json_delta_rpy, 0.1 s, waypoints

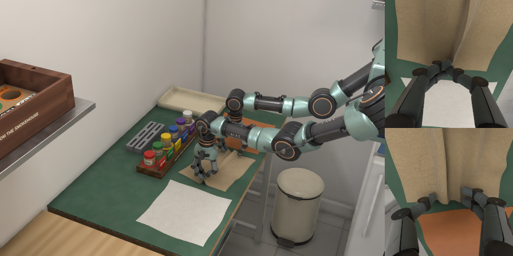R 592 -99 26, 1 -1 -100, 100 -5 1, 50, tips 0 -34 145, 12 33 147, -12 33 146. L 615 110 32, 1 0 -100, -100 -1 -1, 0, tips 0 3 142, 12 -3 147, -12 -9 143. Base. Camera 66 1347 1106, 37 -76 -54, -89 -45 2

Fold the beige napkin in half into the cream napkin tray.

{"right": {"position": {"x": 0.2, "y": -1.3, "z": -0.9}, "thumb": {"thumb_x": 0.0, "thumb_y": 0.7, "thumb_z": -0.3}, "index": {"index_x": 0.0, "index_y": 0.6, "index_z": 0.1}, "middle": {"middle_x": 0.0, "middle_y": 0.4, "middle_z": 0.1}}, "left": {"position": {"x": 0.6, "y": -0.1, "z": -0.5}, "rotation": {"roll": 0.0, "pitch": 0.7, "yaw": 0.0}, "grip": 0.10, "thumb": {"thumb_x": 0.0, "thumb_y": 16.0, "thumb_z": 2.0}, "index": {"index_x": 0.0, "index_y": -13.5, "index_z": -0.5}, "middle": {"middle_x": 0.0, "middle_y": -14.5, "middle_z": 2.5}}, "base": {"forward": -0.2, "left": -0.2, "turn_left": 0.0}}
